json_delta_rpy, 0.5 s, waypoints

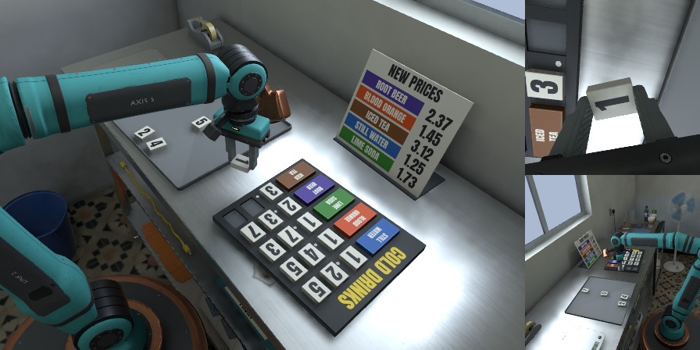R 462 -81 74, 0 1 -100, -38 92 1, 43. Camera 32 -649 730, 46 54 -70, 76 -65 0

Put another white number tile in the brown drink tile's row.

{"arm": {"position": {"x": -40.3, "y": -83.0, "z": -21.3}, "rotation": {"roll": -0.8, "pitch": 0.2, "yaw": -21.0}, "grip": 0.30}}
